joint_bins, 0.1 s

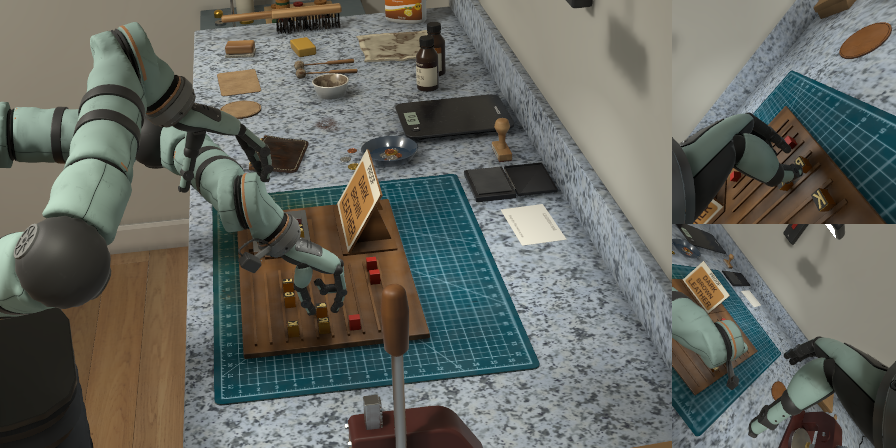R joints 115 83 -60 120 134 -115 103, 419 -207 326, 0 0 -100, 100 0 0, 81, tips 13 -10 103, 18 89 104, 3 90 105. L joints 94 11 -69 71 77 -94 100, 548 -137 59, 0 0 -100, -99 17 0, 10, tips 12 -23 105, 13 -55 105, 5 -36 62. Torso joints 238. Base. Camera 260 -1457 952, 20 85 -49, 96 -27 -6

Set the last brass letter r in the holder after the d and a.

128 128 128 128 128 128 128 255 128 128 128 128 128 128 128 128 128 127 127 127 128 127 128 129 42 128 129 128 127 127 128 128 128 128 128 128 128 128
